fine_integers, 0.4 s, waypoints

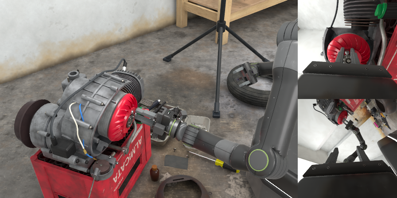R 456 -36 315, -21 95 23, -67 3 -74, 58. L 437 550 407, 85 48 19, 14 15 -98, 19. Camera -332 1043 1117, 67 -47 -58, -60 -80 -4
45642,-3642,31527,-13405,3339,7843,5829,43693,55018,40749,-12062,7592,-8265,1943

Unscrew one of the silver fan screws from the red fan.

45643,-3649,31513,-13397,3338,7843,5829,43721,55057,40532,-10685,9091,-5916,843
